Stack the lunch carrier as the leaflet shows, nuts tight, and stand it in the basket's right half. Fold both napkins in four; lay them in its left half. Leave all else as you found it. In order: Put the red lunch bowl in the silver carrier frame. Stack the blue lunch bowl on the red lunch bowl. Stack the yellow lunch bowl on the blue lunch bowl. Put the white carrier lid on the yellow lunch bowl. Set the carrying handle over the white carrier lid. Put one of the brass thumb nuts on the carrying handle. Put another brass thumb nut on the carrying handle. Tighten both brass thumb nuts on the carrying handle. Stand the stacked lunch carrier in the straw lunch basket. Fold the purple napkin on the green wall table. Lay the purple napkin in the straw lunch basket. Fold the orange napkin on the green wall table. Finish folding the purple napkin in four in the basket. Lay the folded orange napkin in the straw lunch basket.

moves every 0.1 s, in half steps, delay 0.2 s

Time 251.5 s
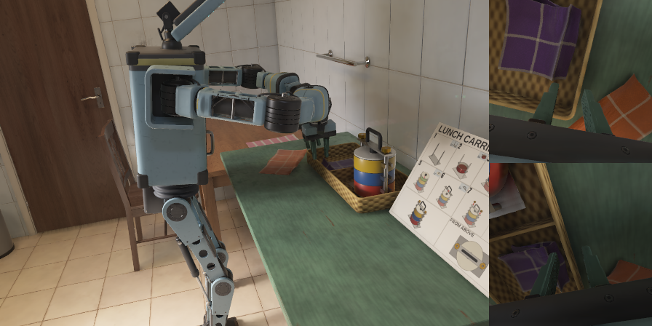C521 R556634590505600508402507482034e520570518 L553636623513597480402509480034e499569693

hold
hold
hold
B504500500
B515499500
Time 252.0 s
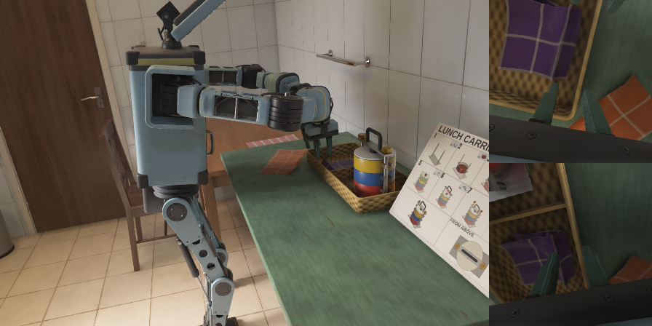C521 R559635593507599508402508481034e521570520 L553636622513597480402509481034e499569693

B525498499
B525498499
B514499499
hold
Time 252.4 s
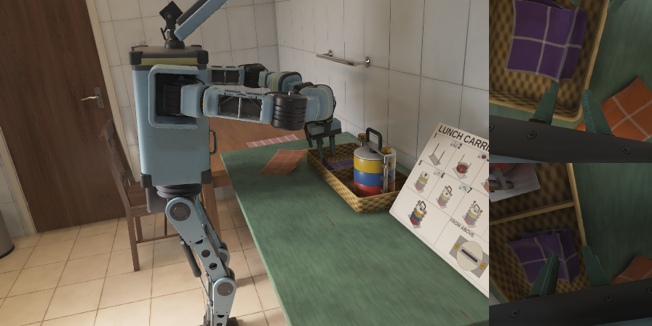C521 R566635594507599508402509481034e529570521 L560636623513597480402509481034e508569693

hold
hold
hold
hold
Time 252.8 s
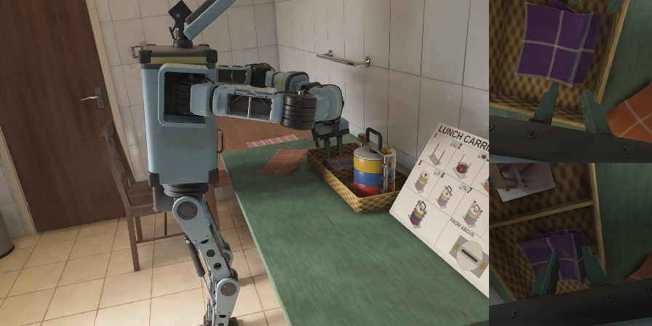C521 R567635594507599508402509481034e529570521 L561635623513597480402510481034e508569693

hold
hold
hold
hold
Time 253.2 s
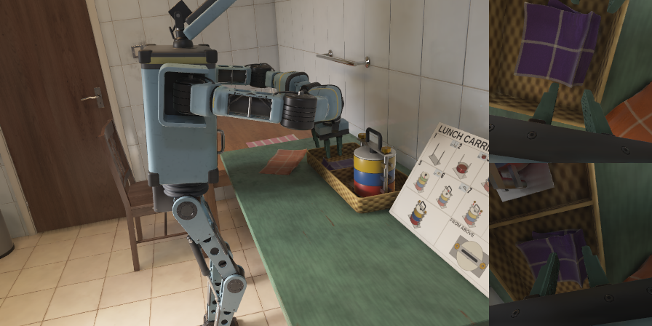C521 R568635594507599508402508481034e530570521 L562636623513597480402509481034e508569693

R502524502500500502497 L504524499500500502495
R502546502499500504500 L504546499499500504490
R502562502499500504497 L503560496497500506500
R504560503499500504500 L505560497497502504500
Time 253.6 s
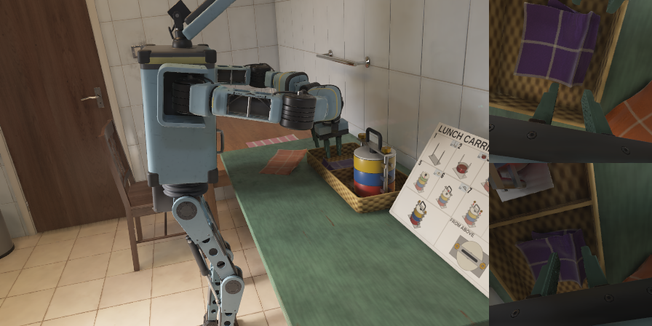C521 R568639594506600508402507481031e530573522 L563639623512597480402508481024e508572692

R502554502 L504554499
R500542500 L502542500
R498524500 L500522500500500500500
R500508500
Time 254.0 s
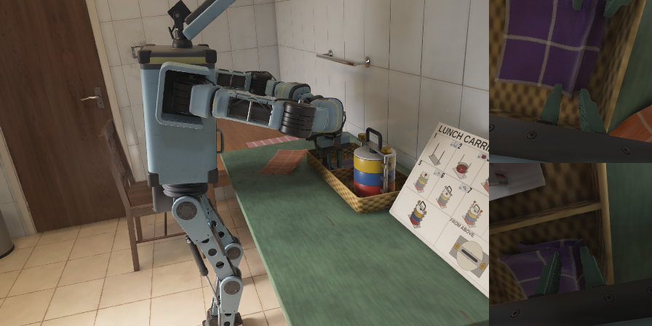C521 R568651595503600508402505481028e529579525 L563651623509597479402505481024e508579688

L500500500
hold
hold
hold
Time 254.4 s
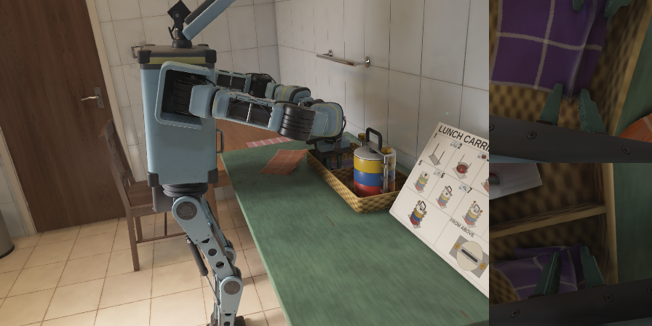C521 R568653595504600508402505481028e529579525 L563653622509597479402505481024e507580688

R500500500498500500490 L500500502502500500490
R500500500498500500490 L500500502502498500490
R500500500500500500490 L502500500500498500492
R500500500502500500491 L500498500498500500493
R500498500500500500492 L500498500500502500500
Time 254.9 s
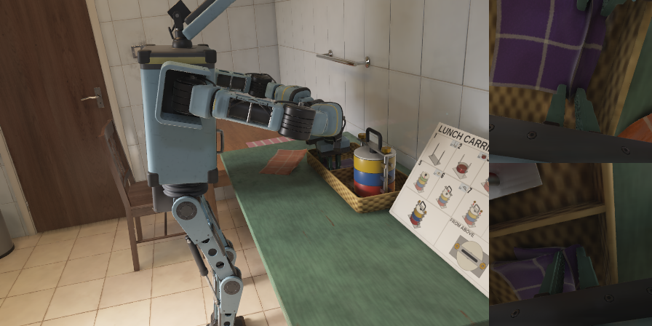C521 R568653595504600507402505481016e529579526 L563654623509597480402505481014e507580688

R500496500 L500498500502500500495
R500496500500500500495 L500496500500500500500
R500496500 L500494502
R500496500
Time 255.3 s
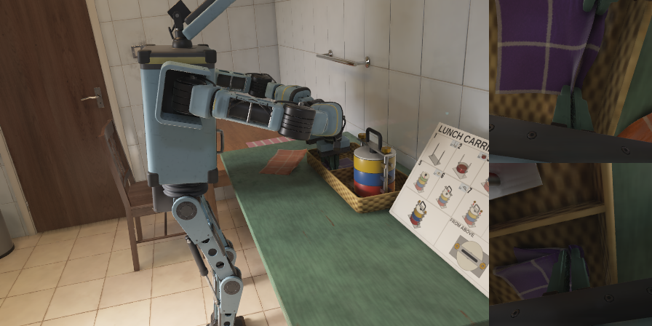C521 R568652595504600507402505481003e529579525 L563653623509597480402505481003e508579688

hold
hold
R508480501503500496500 L504480501501500496500
R514458502503500492500 L512458504501500492500e504470513
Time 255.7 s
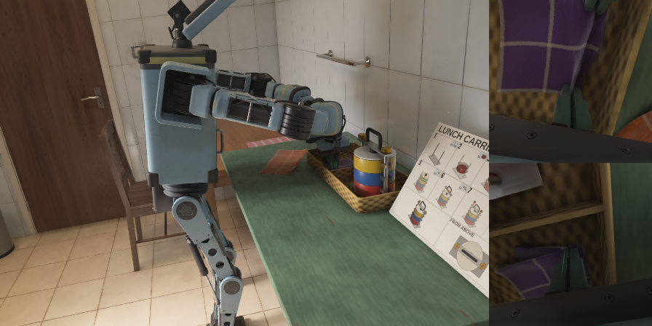C521 R568652595503600507402505481002e529579525 L563652623509597479402505481003e507579689

R519440505502500488500 L517440507502500490500e506460515
R521436505502502488500e507462493 L519434507502500490500e503462517
R523432508502500486500 L521430509502500488500e503462517
R527428508502500486500 L525428510500500486500e502460516
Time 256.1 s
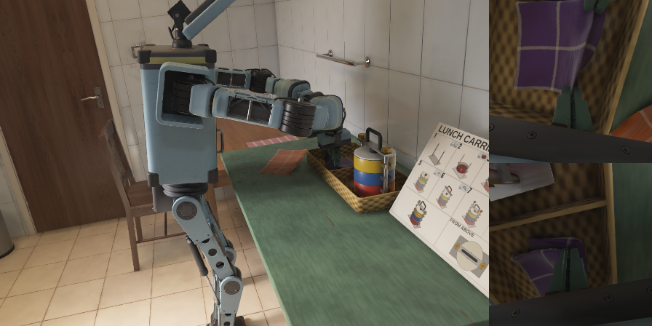C521 R571642596510599509403512481002e530573523 L566642624515597480402511481003e508572692

R529428510502500486500 L526430512500500484500
R529430510500502484500 L528430512500500484500
R530434513499502482500 L530432515500500484500
R536434514499500482500 L534434515500502484500
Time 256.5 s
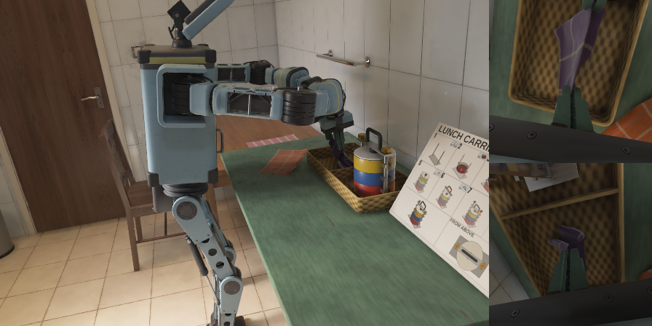C521 R577626598520597511404522482002e531565523 L572627626526595481404523481003e509564695

R547442513501500480500 L548442517499502480500
R559454513501502478500 L560454517500500476500
R571470515500502476500 L569470515502500476500
R577482514500502474500 L575480516502502474500e506494487
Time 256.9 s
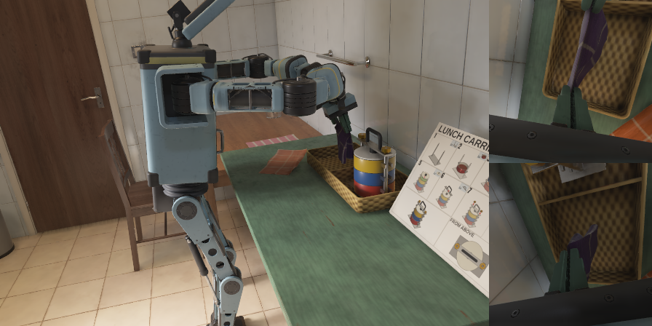C521 R586613601535593511408536482002e532560527 L581613630539590480408536482003e508559697

R579492512502502476500 L579488514500502474500e507500483
R579496512502502476500 L579494514500502476500e508508477
R579500512502502476500 L579498514501502478500
R575504512503502480500 L575500516501502480500
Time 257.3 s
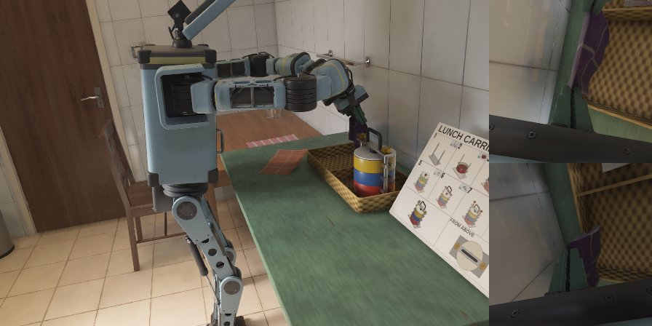C521 R603609604550586511416552484002e534560534 L597610633554582480416552483003e510559693

R564504508502500484500e503504533 L561502511501502482500
R548504505502500486500 L545504509500502486500
R524502502 L523502506
L508500503
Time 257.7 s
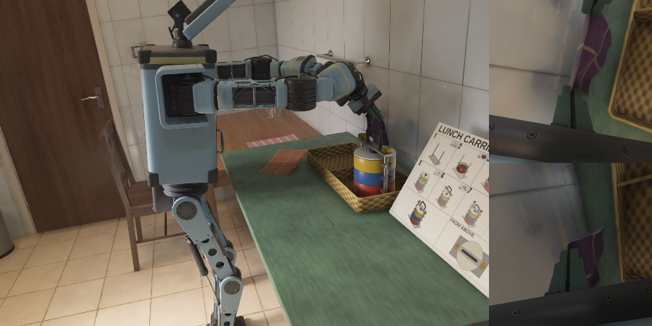C521 R617609607561578513423563485002e534561541 L612610636564574480423562485003e511562686

R503502496
hold
hold
hold
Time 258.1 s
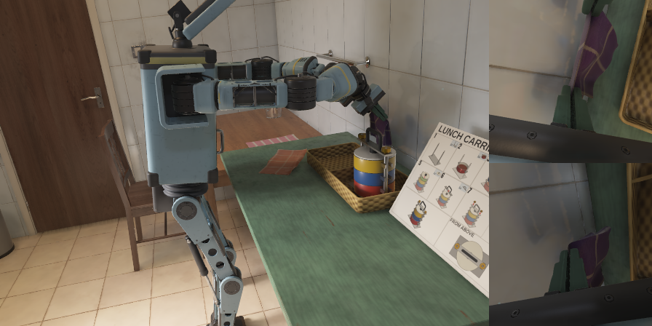C521 R619609608563577513425564486002e534562542 L614610636566573480425564485003e511563685

hold
hold
hold
hold
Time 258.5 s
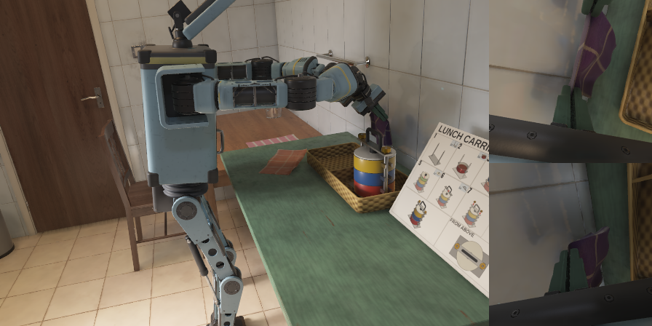C521 R619609608563577513425564486002e534562542 L614610636566573480425564485003e511563685

hold
hold
hold
hold
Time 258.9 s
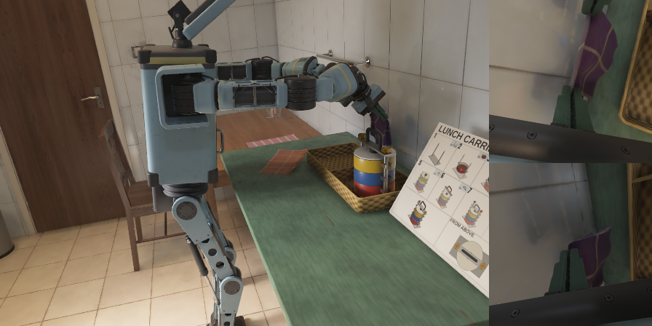C521 R619609608563577513425564486002e534562542 L614610636566573480424564485003e511563685

hold
hold
hold
hold
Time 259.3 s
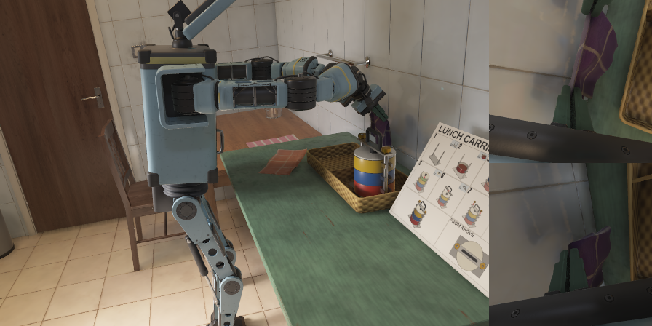C521 R619609608563577513425564486002e534562542 L614610636566573480425564485003e511563685

hold
hold
R493524495498502502500 L492524499500500502500
R483546493495502503500 L482546497497500504500
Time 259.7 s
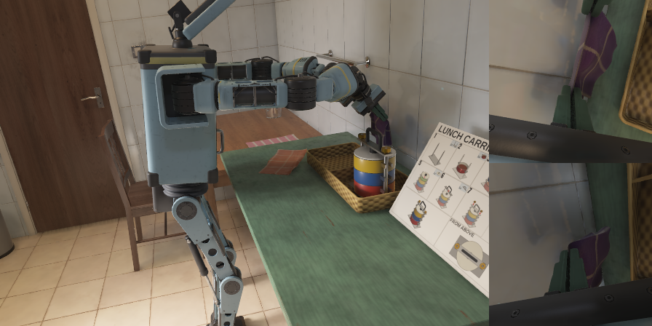C521 R619609608563577513425564486002e534562542 L614610636566573480425564485003e511563685

R473562492495502507500 L470560495497500506500
R463560492493502507500 L460558496499500508500
R451552488491504509500 L451554492498500510500
R444546485490506511500 L443548491498500512500e492510527
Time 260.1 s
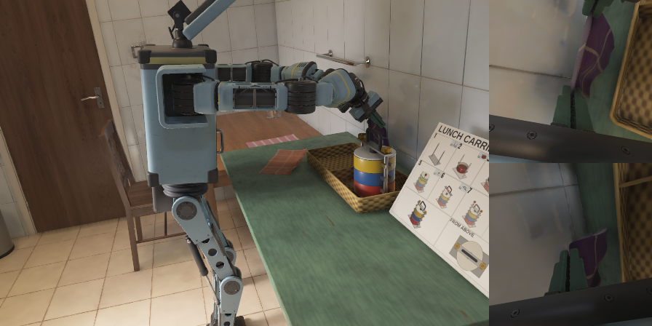C521 R615619607560579511422561485002e534566540 L609619635563574479423561485003e510568688

R438540484493504517500 L435544490499498518500
R431538485494502525500 L431538489502496527500
R429536485494502527500e498502484 L429536487502496529500
R433534486494500525500e498500484 L433534488500498526500
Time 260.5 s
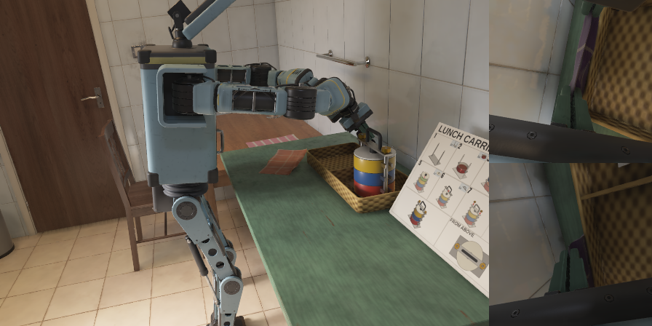C521 R602628604552585505416552484002e533569536 L597628633555581479417553483003e509569693

R441530489499498522500 L441534491501498522500
R447530490501498518500 L449530492503498519500
R451532488502500516500 L451532490503498517500
R453534489502500516500 L453534491502498514500
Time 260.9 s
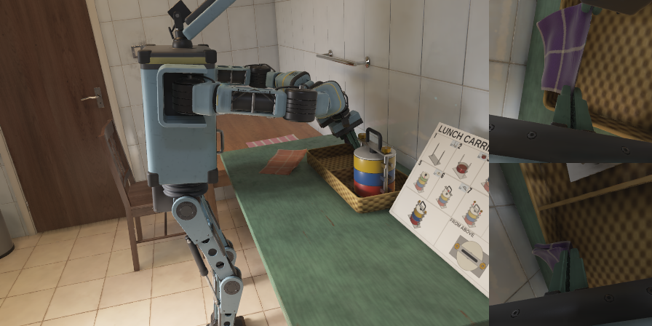C521 R589634602537593503409537482002e532570532 L583635630540589480409537482003e508571694

R455534491502498514500 L457534493502498514500
R459532492502498512500 L460532494502500512500e498506500
R463532492502498510500 L463532492500500510500
R467532493503498509500 L467532493499500508500
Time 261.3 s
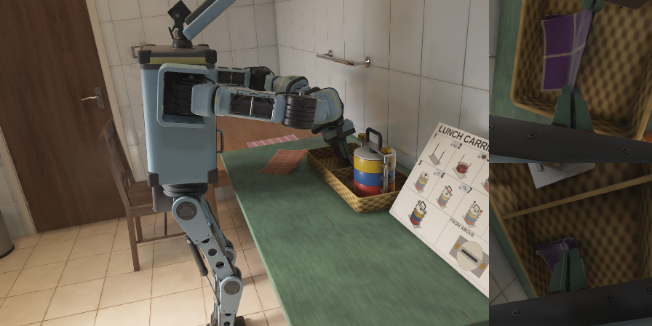C521 R579642600527596504406527482002e531574528 L573642628531594482406527481003e507574695

R469532493503500507500 L468532495499500508500
R472530496505500507500 L472530496499500506500
R476530496505498505500 L474530496
R479528495504498503500 L478528497
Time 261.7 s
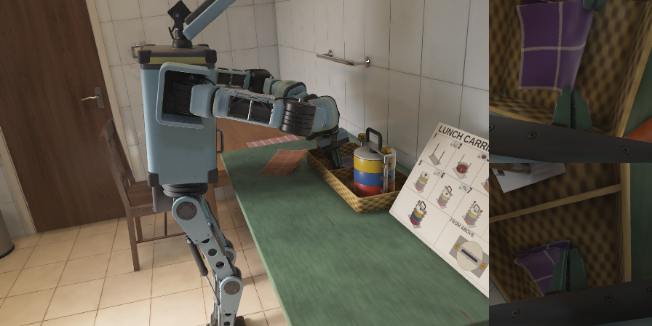C521 R571648598521598507404522482002e529578525 L566649627525595482404522481003e506577695

R486516496502500500500 L488516498
hold
R500500500500500500500
hold
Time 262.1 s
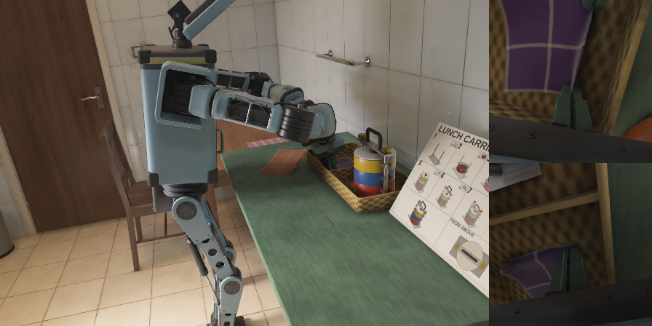C521 R567653597519598510404521482002e528580523 L562653626525595481404521481003e505579696

R500500500500500500520 L500500500500500500519
hold
hold
hold
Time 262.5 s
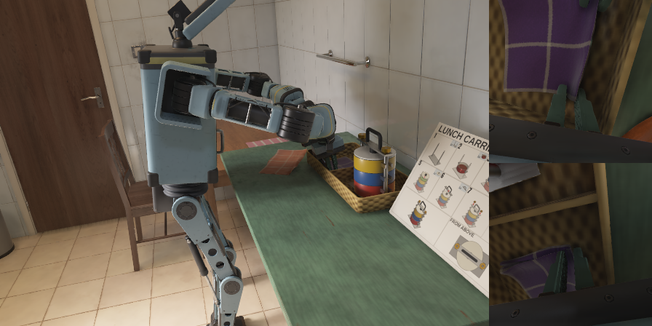C521 R567653597519598510404521482022e528580523 L562654626525595481404521481022e505579696

R500496500 L500496500
R500478500 L500478500
R500458500e505474493 L500456500
R500442502e505466493 L500440498
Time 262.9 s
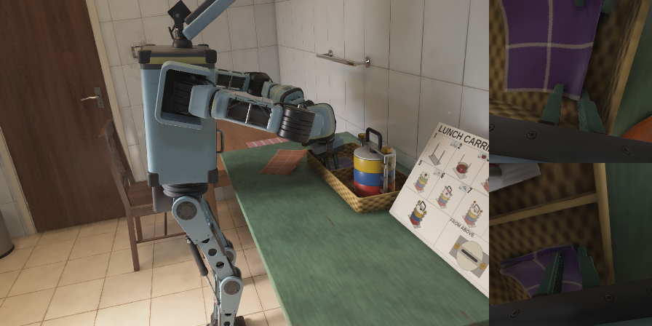C521 R568651597519598510404521482022e528579522 L562652626525595481404521481022e506578696

R500434500500498500523e505466491 L498434500500498502523
R498430502500494502500e505466491 L496432501500494502500
R495436507499490504500e507470497 L489440504499488504500
R484462528499480504500e508482515 L470468514497478504500
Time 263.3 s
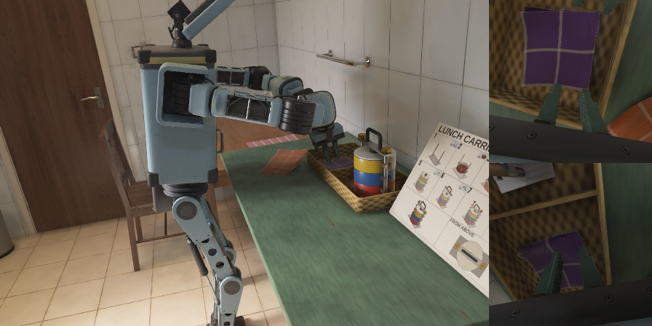C521 R567637597519598510404521480039e529572521 L562638626525595482404521479042e506571699

R468492550497470506500e511496536 L448500524495470505500
R458510560495464505500e511504546 L436516533495464507500
R458510562495464505500 L434518534495464507500
R460508561495466505500 L434518532495464505500
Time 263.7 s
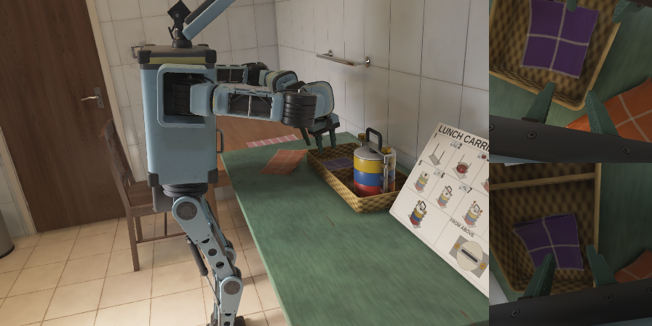C521 R561633606513598511410517460045e531570527 L552635631525596485410516459045e503570706

R460512561495466507500 L433520530495464507500e476512541
R458510560497464508500 L434518532495464507500
R460510561497464506500 L436518533495464507500
R460508561497466506500 L435516530495464507500
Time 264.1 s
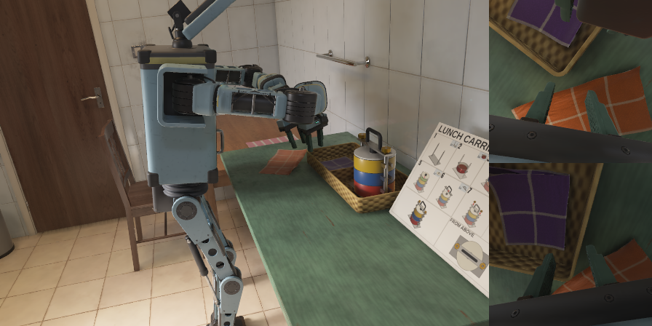C521 R552635620505599510423511437045e533571539 L537638638524596488424511435045e498573715

R458510560495466505500 L432516532495464507500
R459510558495464505500e496500566 L432518532495464505500
R461512557497464508500e494500566 L435518530495466505500
R471518546497466506500 L441516529495468505500
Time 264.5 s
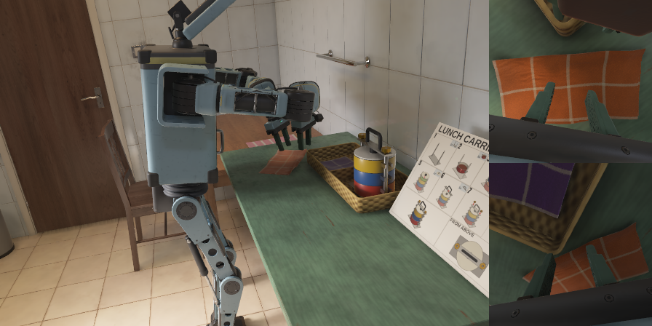C521 R543638633499600507442505418045e533572553 L523642645523597491445505417045e490578723

R477530531495470503500 L448514524495472505500
R487532516495476503500 L461510518497478506500
R497528506498484502500 L476506510497486504500
R500516500500492500500 L489504504
